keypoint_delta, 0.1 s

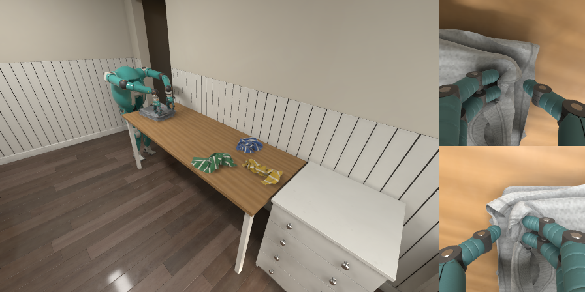R -638 788 1922, 7 100 -5, -85 8 53, 25, tips 0 -22 145, 12 21 146, -12 20 146. L -535 789 2086, 6 100 -4, 85 -7 -52, 28, tips 0 23 146, 12 -24 147, -12 -21 147. Base. Camera 1666, 2 52 85, 100 -5 0

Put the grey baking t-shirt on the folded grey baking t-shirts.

R501499499511498494496502503t500495500i500505500m500506500 L501499499510498495497501503t500505500i500499500m500495500
